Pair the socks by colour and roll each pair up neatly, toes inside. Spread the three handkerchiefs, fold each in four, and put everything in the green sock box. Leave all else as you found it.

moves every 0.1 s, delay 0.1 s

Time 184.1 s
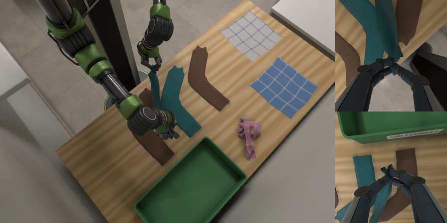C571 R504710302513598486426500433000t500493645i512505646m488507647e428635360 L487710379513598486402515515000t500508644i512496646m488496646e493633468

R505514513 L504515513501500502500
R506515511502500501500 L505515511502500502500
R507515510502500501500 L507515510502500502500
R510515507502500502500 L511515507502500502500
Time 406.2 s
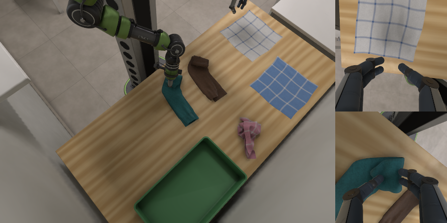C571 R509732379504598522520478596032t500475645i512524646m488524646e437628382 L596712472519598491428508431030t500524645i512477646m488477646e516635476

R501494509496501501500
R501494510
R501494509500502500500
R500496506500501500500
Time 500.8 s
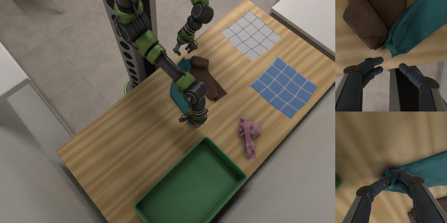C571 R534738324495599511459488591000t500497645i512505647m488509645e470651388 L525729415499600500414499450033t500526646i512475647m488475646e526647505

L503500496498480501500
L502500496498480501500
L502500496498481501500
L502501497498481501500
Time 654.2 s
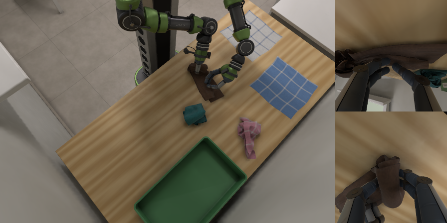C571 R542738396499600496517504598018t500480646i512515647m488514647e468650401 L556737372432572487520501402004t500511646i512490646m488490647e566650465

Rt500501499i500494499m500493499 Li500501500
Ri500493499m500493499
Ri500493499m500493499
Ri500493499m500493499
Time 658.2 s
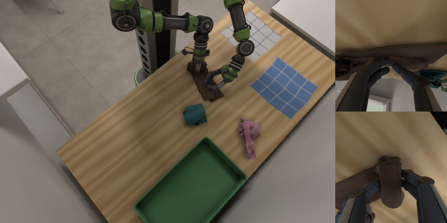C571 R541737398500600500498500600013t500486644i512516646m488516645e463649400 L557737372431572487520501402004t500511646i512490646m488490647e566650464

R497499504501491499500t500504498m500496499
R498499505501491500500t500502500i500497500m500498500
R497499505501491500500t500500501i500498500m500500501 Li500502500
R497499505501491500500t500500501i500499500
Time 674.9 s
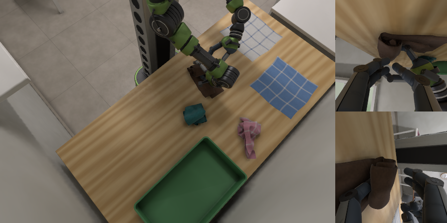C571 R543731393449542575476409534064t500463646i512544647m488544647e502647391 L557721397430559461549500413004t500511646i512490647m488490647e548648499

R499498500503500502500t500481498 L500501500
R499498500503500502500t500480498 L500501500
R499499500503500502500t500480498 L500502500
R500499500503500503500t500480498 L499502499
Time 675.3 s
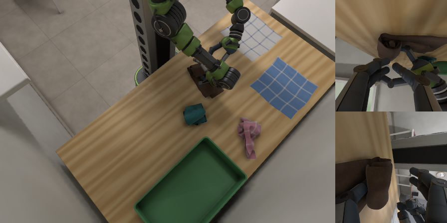C571 R543730393448538577479407531073t500458645i512548647m488548646e504647391 L557722397430559461549500413004t500511646i512490647m488490647e548648499

R500499500504500502500t500480498 L498502498
R500499499504500502500t500480498 L496502497
R499499499503500502500t500481498 L494503497
R499499500t500481498 L493504497
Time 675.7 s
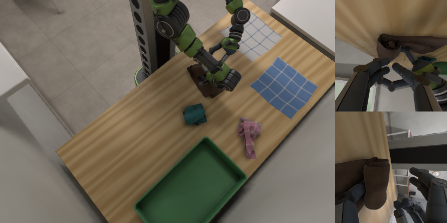C571 R543729393447533578481406527078t500453645i512548647m488548646e506646389 L557723396429559461549500413004t500511646i512490647m488490647e549648498

R499498501501500501500 L493505497
R499498501 L493506496
R499498501 L493507496
R499498501 L493508496
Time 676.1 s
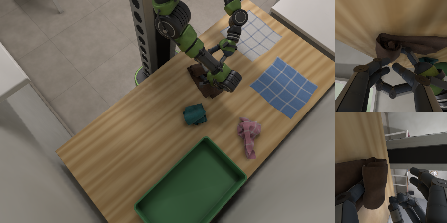C571 R543728393446530579483405525083t500448645i512548647m488548646e507646388 L554725395429559461549500413004t500511646i512490647m488490647e551648498

R499498501t500487498 L493509496
R498498501t500489498 L493508497
R498498501t500491499 L495506498
R499498501t500493499 L496504499
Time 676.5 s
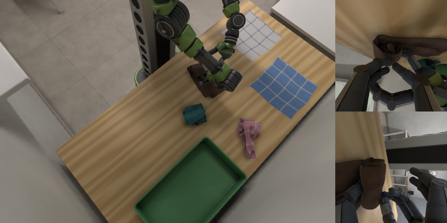C571 R542727393446530579483405525087t500444645i512548647m488548646e506646389 L552728393430559461549500413004t500511646i512490647m488490647e552649497

R499497500t500495499
R500497499t500497500
R500497498t500499500
R502498495t500502500
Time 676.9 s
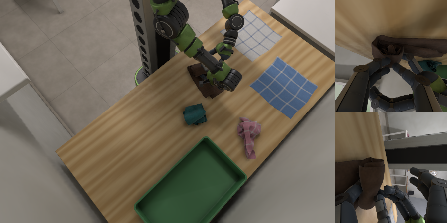C571 R542726393446530579483405525089t500442645i512548647m488548646e505646389 L552728393429559461549500413004t500511646i512490647m488490647e552649497

R504499492t500504500
R505499491498500498500t500506501
R505499491496500497500t500506501
R505499492494500496500t500505500
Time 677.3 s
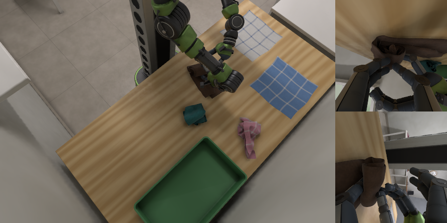C571 R544725391446531579483405525085t500445645i512548647m488548646e507646388 L552728393430559461549500413004t500511646i512490647m488490647e552649497

R504499493494500496500
R504498494494500496500t500502500
R504497493494500496500
R505496493494500496500
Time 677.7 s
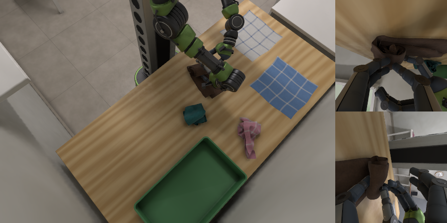C571 R546725388448540576478408533080t500450645i512548647m488548646e504647390 L552728393430559461549500413004t500511646i512490647m488490647e552649497

R505495493494500496500
R503497495496500497500
hold
hold
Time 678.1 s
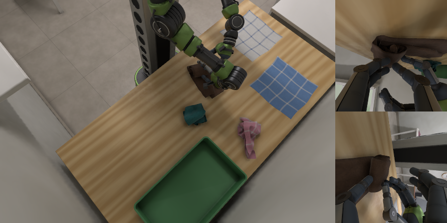C571 R547724385450546573474411538080t500451645i512548647m488548646e502647391 L552728393429559461549500413004t500511646i512490647m488490647e552649497

hold
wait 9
R500499500498500499500t500495500i500505500m500505500 L503497500
R500498500496500497500 L507494500499499500500
R501497500493500495500 L513490500
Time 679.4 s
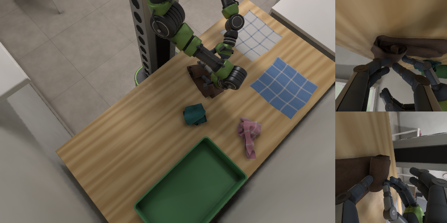C571 R547724385450547573473412539085t500448646i512550647m488550647e501648391 L552728393430559461549500413004t500511646i512490647m488490647e552649497

R501497500490501493500 L515488501
R499497501488501492500 L515491504500501500500
R498497502486502491500 L513495506502503500500
R497497504485502490500 L513498503502504499500
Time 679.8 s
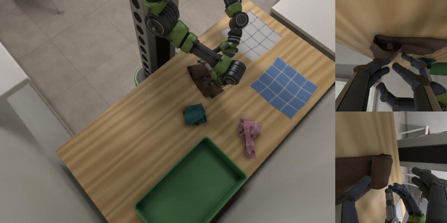C571 R548724385454558568468418548089t500446645i512552647m488552647e496649395 L557725393430559460549499413004t500511646i512490647m488490647e551649496

R497497505485502490500 L515498498502505498500
R496497506486502490500 L518498491502506497500
R496496506487503490500 L521497486502506497500
R495497507487503491500 L522496482501505497500
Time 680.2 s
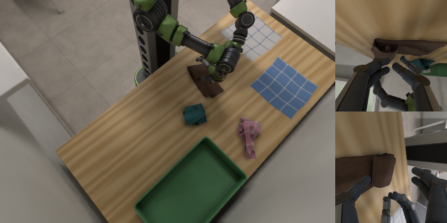C571 R547723386465575556460434563089t500446645i512553647m488552647e482651402 L563724393429561466544501410004t500511646i512490647m488490647e553650490

R494498507487503492500 L522496481501504496500
R492502508487503493500 L519498479500503496500
R491504508486503493500 L516499477500503495500
R491505508485504493500 L510502477501504495500
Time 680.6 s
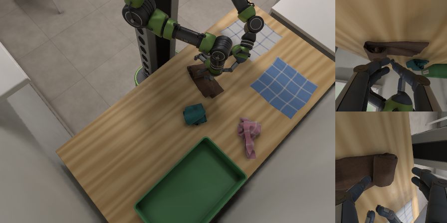C571 R546723388474586544457449574089t500446645i512553647m488552647e472651406 L570724386430564470539500408004t500511646i512490647m488490647e558651482

R492504507485504492500 L504504477501506495500
R494503506485504492500 L497507478501507496500
R496502506485503491500 L493508479501507496500
R499501506485503491500 L488510481502507497500
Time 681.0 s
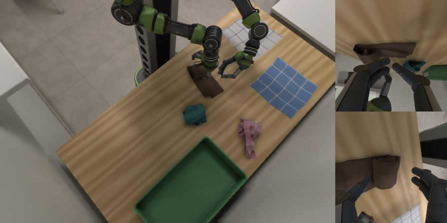C571 R544725389483593531457464583089t500446645i512553647m488552647e464649408 L572725379431568474534499406004t500511646i512490647m488490647e562651476

R499502506485504491500 L485510484502507497500
R499505505484504492500 L482511486
R498508505484504493500 L481510488501503498500
R497513505484504493500 L481511488500501499500
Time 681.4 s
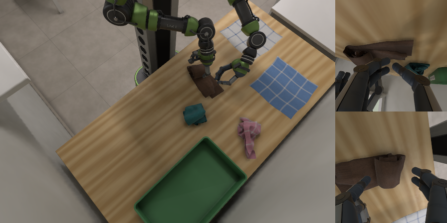C571 R544726391494599511458487590089t500446645i512553647m488553647e455648404 L566729372432571482526500403004t500511646i512490647m488490647e566650468

R497516504485504493500 L483512489500499500500
R497520503488503493500 L487514492
R498522502491503495500 L492515495
R498520502494502497500 L495513498
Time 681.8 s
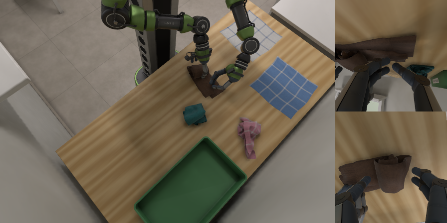C571 R543731391501600496462504592089t500446645i512553647m488553647e455647400 L561733369432571482526500403004t500511646i512490647m488490647e566650465

R499516501 L497511500
R499509501498500499500
hold
hold
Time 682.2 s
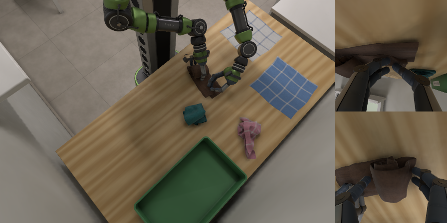C571 R543737391504599490463511592089t500446645i512553647m488553647e457648399 L560737368432571481526500404004t500511646i512490646m488490647e567649462

R499500501
hold
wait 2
Rt500508500i500492500m500491500
R499500502t500512500i500488500m500488500 L500501501
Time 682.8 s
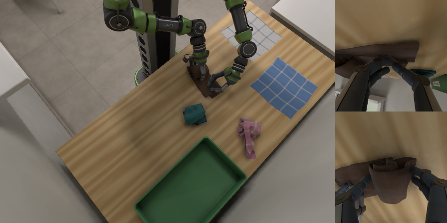C571 R543737391504599490463511592086t500448646i512551647m488551647e457648399 L560737368432571481526500404003t500511646i512491646m488490647e567649462

R499500503t500512500i500488500m500488500
R499500503t500512500i500488500m500488500
R499500503t500512500i500488500m500488500
Rt500512500i500488500m500488500
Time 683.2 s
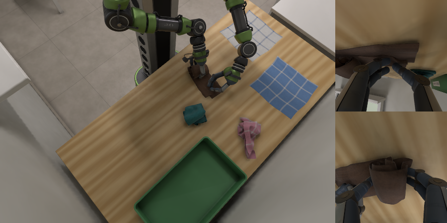C571 R542737392504599490463511592055t500463646i512536647m488535647e457648399 L560737368432571481527500404003t500511646i512491646m488490647e567649462

R499500503t500512500i500488500m500488500
Rt500512500i500488500m500488500 Li500498501
R499500503t500512500i500488500m500488500
R499500503t500505499i500496499m500496499
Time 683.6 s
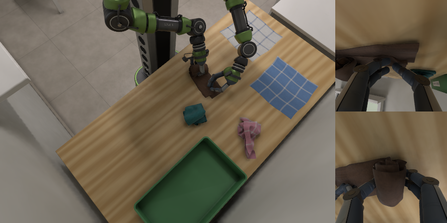C571 R542737393504599490463511592031t500476646i512524647m488523647e457648399 L560737368432571481527500404003t500511646i512490646m488490647e567649462

R499500503t500515494i500488496m500488496
R499500503t500523489i500481493m500482493
Rt500523489i500481493m500481493
R499500503t500516493i500486495m500486495
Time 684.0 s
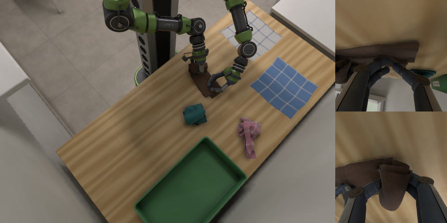C571 R542738394504599490463511592007t500489641i512513644m488513644e457648398 L560737368432571481527500404003t500511646i512490646m488490647e567649462

Rt500513495i500489496m500488496
R499500503t500511496i500490497m500489497
Rt500510496i500491497m500490497
R499500503t500508497i500492498m500491497 Li500498502
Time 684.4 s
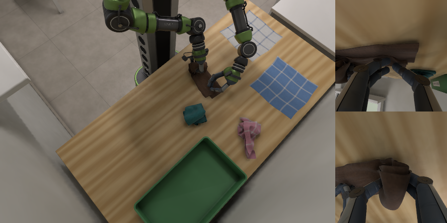C571 R542738394504599490463511592007t500489642i512513645m488513645e457648398 L560737368432571481527500404003t500511646i512490646m488490647e567649462

Rt500507498i500493498m500493498
R499500503t500506498i500494498m500494498
R499500503t500505499i500495499m500495499 L499501501
R499500503t500503499i500496499m500496499
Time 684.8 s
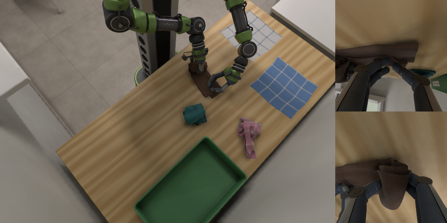C571 R542738395504599490463511592008t500488643i512514645m488514645e457648398 L560737368432571481527500404003t500511646i512490647m488490647e567649462

R499500503t500502500i500497499m500497499
Rt500501500i500498499m500497499 Li500497501
R499500503t500500501i500499500m500498500 Li500497500
Rt500500501i500500501m500499500
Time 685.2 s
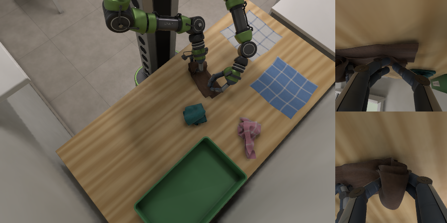C571 R541738396504599490463511592010t500487644i512514646m488514646e457648397 L560737368432571481527500404004t500511646i512490647m488490647e567649462

R499500503t500500501
Rm500499500
R499500502
Rt500501500
